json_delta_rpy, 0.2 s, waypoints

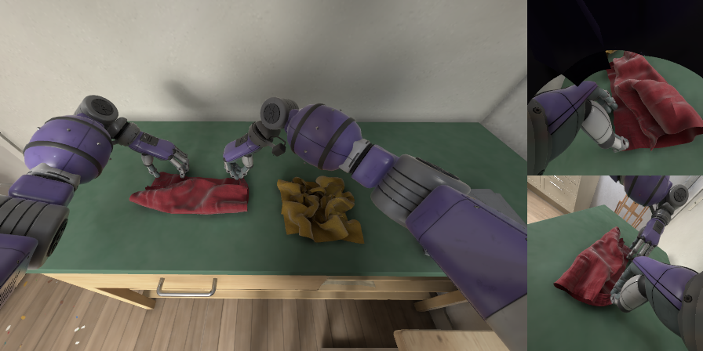R 545 68 169, -1 0 -100, 2 100 0, 0, tips 14 46 121, 16 58 125, 4 50 122, -13 51 122. L 566 287 155, 0 0 -100, -7 100 0, 62, tips 15 -8 125, 21 -85 126, 4 -86 125, -13 -85 122. Base. Head 0 49. Camera 164 0 604, 66 0 -75, 0 -100 0

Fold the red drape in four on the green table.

{"right": {"position": {"x": 0.0, "y": 0.0, "z": -0.1}, "rotation": {"roll": 0.2, "pitch": -0.3, "yaw": -0.1}, "thumb": {"thumb_x": 5.0, "thumb_y": 20.6, "thumb_z": -10.6}, "index": {"index_x": 3.0, "index_y": -19.5, "index_z": -8.2}, "middle": {"middle_x": 0.3, "middle_y": -2.1, "middle_z": -1.0}, "ring": {"ring_x": 0.0, "ring_y": 0.8, "ring_z": 0.0}}, "left": {"position": {"x": 0.0, "y": 1.0, "z": -3.0}, "rotation": {"roll": 0.1, "pitch": -0.4, "yaw": 0.5}, "thumb": {"thumb_x": 0.1, "thumb_y": -0.1, "thumb_z": 0.0}, "index": {"index_x": 0.0, "index_y": -0.2, "index_z": 0.0}, "middle": {"middle_x": 0.0, "middle_y": -0.2, "middle_z": 0.0}, "ring": {"ring_x": 0.1, "ring_y": -0.9, "ring_z": -0.1}}, "base": {"forward": 0.0, "left": 0.0, "turn_left": 0.1}}
